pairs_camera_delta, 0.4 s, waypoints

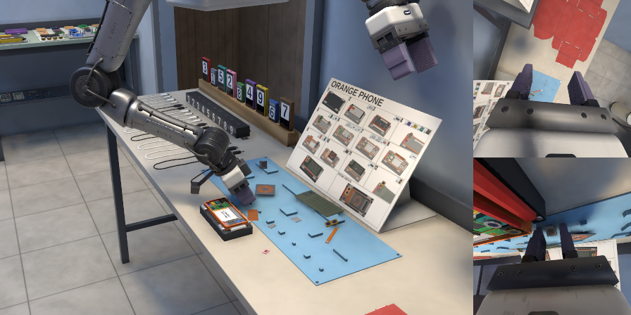R 25 102 1308, 50 74 45, -23 -38 90, 27. L 304 -157 854, 37 93 -5, -76 27 -59, 63. Base. Camera 645, 0 -91 -41

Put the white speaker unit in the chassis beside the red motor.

R: position x=+0 y=+0 z=+0 grip=-13 | base forward=+0 left=+0 turn_left=+0.0
